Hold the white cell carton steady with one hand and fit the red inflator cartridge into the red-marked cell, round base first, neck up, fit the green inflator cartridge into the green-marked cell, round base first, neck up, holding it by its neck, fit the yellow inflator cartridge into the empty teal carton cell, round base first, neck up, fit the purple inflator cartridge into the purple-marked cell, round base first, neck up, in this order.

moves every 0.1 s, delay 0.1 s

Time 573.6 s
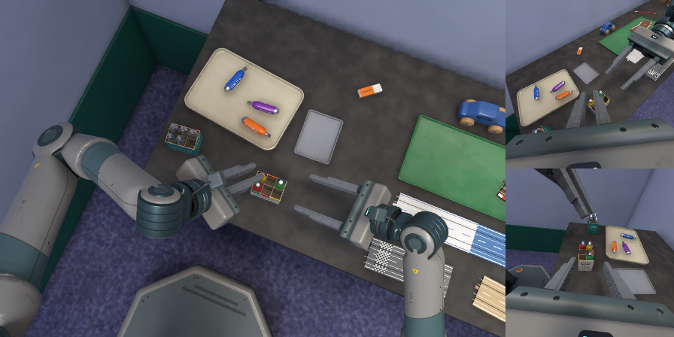C578 R528740289425559531539500592067e587738191 L504726294553575540561499421017e404714306

R489515501498492495500 L502529498498497506500e501486508
R495507500499496497500 L500515500
L499505500499500501500
hold
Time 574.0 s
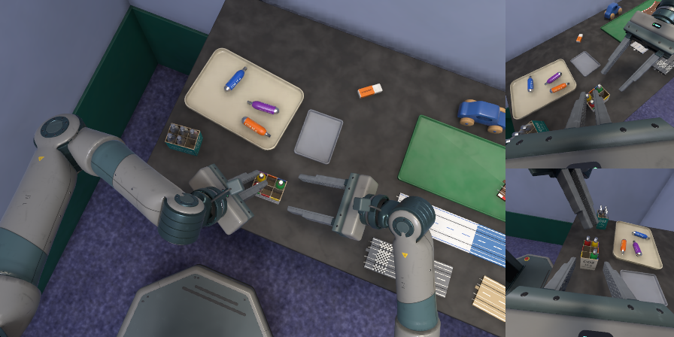C578 R526743289426561526534500594067e586738195 L505731294549577540562501422017e404711307

hold
hold
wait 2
R498498499 L499498498
hold
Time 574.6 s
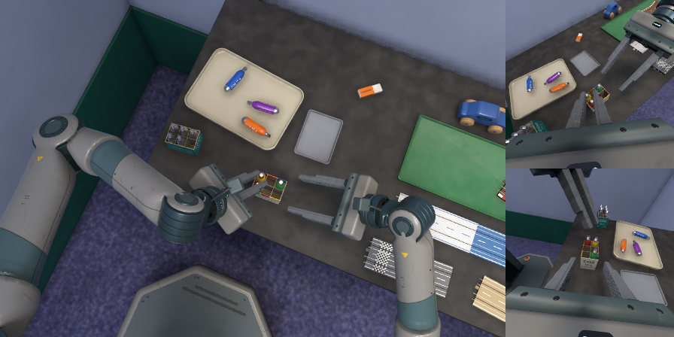C578 R526743289426562526534500594067e586738195 L505731294550577539562500422017e404711307

hold
hold
R498500500
R493507502
R487516504
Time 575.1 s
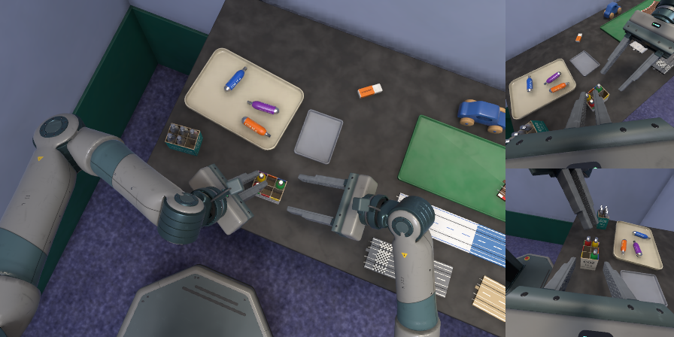C578 R525743289426562527534500594067e586738195 L505731294550577539562500422017e404711308

R479526507
R473531509
R473528509500501500500
R477521507
